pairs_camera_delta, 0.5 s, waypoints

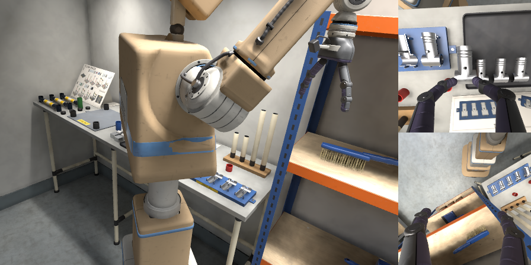R 322 -92 658, -11 92 39, -34 -40 85, 126, tips 0 -74 146, 0 74 147. L -72 54 1311, -11 91 39, -79 -32 52, 28, tips 0 23 145, 0 -22 146. Base. Camera 670, 10 -92 -39

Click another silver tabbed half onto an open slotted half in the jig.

R: position x=+0 y=+0 z=+0 rotation rx=+0.1 ry=+0.0 rz=+0.1 | L: position x=+95 y=+43 z=-98 rotation rx=-0.1 ry=+0.4 rz=+0.2 grip=-15 thumb thumb_x=+0 thumb_y=-13 thumb_z=-5 index index_x=+0 index_y=+20 index_z=-7
